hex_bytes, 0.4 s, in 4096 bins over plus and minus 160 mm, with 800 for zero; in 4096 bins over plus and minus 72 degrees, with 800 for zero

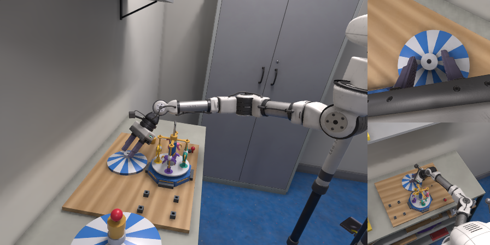R -167 535 812, -51 76 -40, -62 0 78, 46. Base. Camera 611, 5 42 91, 99 -12 0

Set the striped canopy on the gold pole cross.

7F5801841800800800C58800800800
